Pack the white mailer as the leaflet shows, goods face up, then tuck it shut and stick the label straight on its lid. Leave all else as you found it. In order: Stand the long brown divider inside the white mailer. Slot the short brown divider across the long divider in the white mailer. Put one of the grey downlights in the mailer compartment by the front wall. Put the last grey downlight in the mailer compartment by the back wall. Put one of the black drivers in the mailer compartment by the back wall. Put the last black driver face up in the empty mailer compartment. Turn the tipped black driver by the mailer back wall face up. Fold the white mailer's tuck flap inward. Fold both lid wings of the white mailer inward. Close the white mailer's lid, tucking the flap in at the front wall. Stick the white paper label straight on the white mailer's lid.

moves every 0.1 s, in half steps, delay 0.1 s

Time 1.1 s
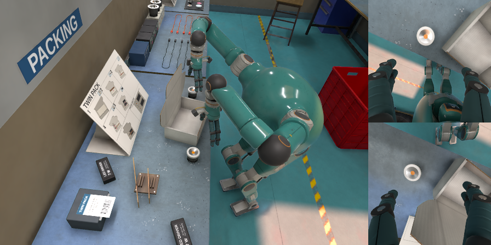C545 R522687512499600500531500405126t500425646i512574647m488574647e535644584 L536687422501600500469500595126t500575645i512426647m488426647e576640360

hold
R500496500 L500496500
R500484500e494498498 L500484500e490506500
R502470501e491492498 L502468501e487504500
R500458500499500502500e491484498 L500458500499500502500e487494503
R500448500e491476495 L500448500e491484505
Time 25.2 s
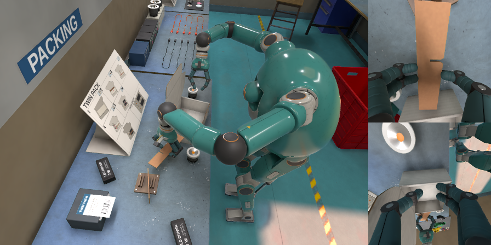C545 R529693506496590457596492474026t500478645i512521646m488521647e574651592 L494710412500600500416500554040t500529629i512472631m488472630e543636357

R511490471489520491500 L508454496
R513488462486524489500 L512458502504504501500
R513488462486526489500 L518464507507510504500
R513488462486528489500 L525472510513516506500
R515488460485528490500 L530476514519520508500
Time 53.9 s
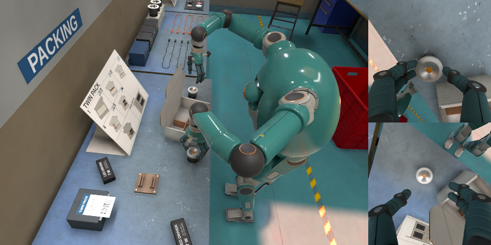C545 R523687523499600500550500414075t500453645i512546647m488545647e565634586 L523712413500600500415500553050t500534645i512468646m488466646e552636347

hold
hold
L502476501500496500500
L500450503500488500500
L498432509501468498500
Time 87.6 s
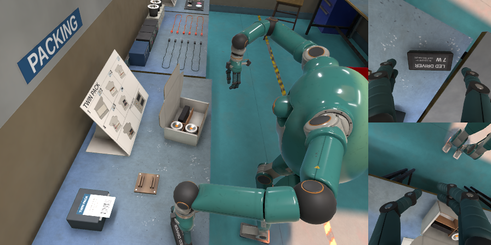C545 R571688510500600500530500405030t500476646i512523647m488523646e621633565 L512711327500600500530500405126t500575645i512426647m488426647e580625311

L500544500
L497532500
L501518498
hold
hold
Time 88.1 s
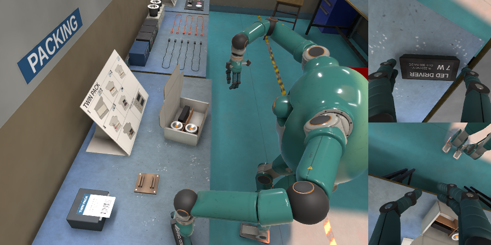C545 R571688510500600500530500405030t500476646i512523647m488523646e621633565 L512720326500600500531500405126t500575645i512426647m488426647e578627312

Lt500491501i500509500m500508500
Lt500487501i500512500m500512500
Lt500489500i500510499m500510499
Lt500499500i500498500m500498500
Lt500497501i500501501m500501501
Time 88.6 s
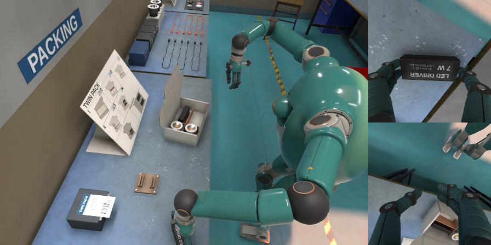C545 R571688510500600500530500405030t500476646i512523647m488523646e621633565 L512720326500600500531500405113t500565646i512435647m488435647e578627312

Lt500492503i500507503m500507503
Lt500487502i500511502m500512502
Lt500487502
hold
Li500509501
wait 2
L499478504
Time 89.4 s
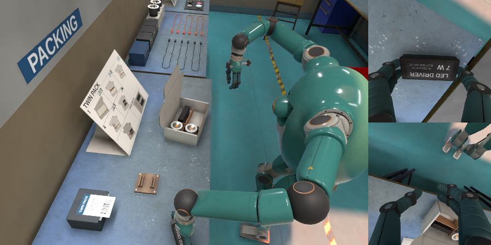C545 R571688510500600500530500405030t500476646i512523647m488523646e621633565 L512719326500600500531500405110t500563647i512436647m488436647e578627312

L501458514
L506446544500506500500
L509446577500510500500
L511450603500514500500
L512458614500514500500
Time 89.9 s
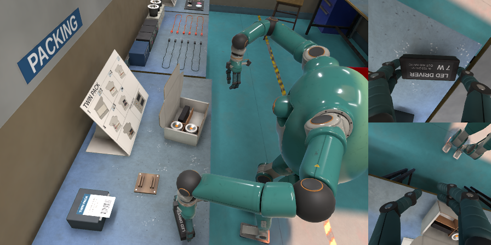C545 R571688510500600500530500405030t500476646i512523647m488523646e621633565 L514707341499600500525500403110t500563647i512436647m488436647e579624313

L513462617501514498500
L513464617501514498500
L511468618500514500500
L513472620500514500500e450508539
L514474621501514498500e445506548
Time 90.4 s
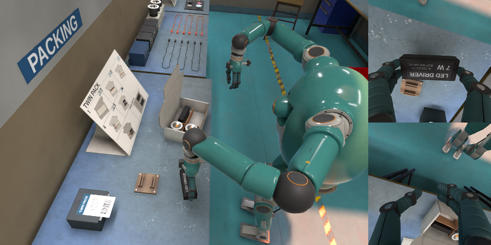C545 R571688510500600500530500405030t500476646i512523647m488523646e621633565 L517698373500600500512500401110t500563647i512436647m488436647e568626320

L513474620500514500500
L513476620500514500500
L513480620501514498500
L513480622501514498500
L513482622500514500500
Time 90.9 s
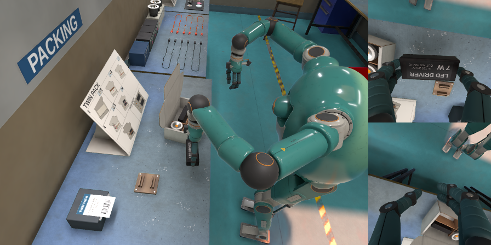C545 R571688510500600500530500405030t500476646i512523647m488523646e621633565 L521692406500600500499500400110t500563647i512436647m488436647e553629338

L513486622502514501500e450502599
L513488622502514501500
L513490622500514500500
L513494622500514500500
L513500622500514500500
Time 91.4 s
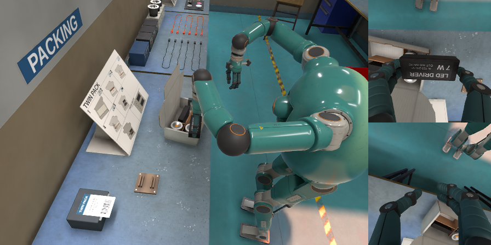C545 R571688510500600500530500405030t500476646i512523647m488523646e621633565 L525689439500600500486500401110t500563647i512436647m488436647e542630366

L513506622502514501500
L512514621502514501500
L511524615503512500500
L509532593501510498500
L508534566502508501500
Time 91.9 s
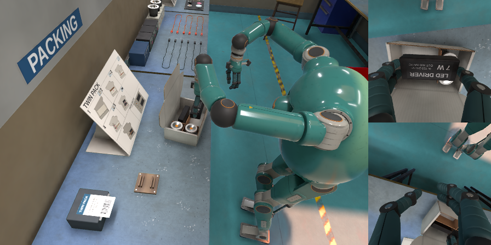C545 R571688510500600500530500405030t500476646i512523647m488523646e621633565 L528694469501600500474500403110t500563647i512436647m488436647e542634396

L503522534502506501500
hold
L500500500
L500500500
L500502500t500488501i500510502
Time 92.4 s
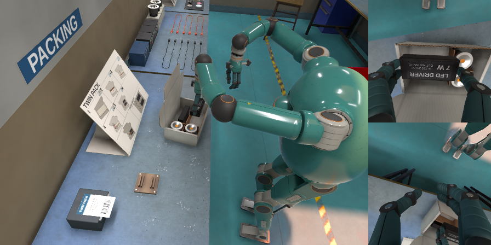C545 R571688510500600500530500405030t500476646i512523647m488523646e621633565 L529697474500600500472501404110t500563647i512436647m488436647e543636400

L502514501510500498500
L504526501522500495500
L503536500530500491500
L500538500530500491500
L500538500518500494500
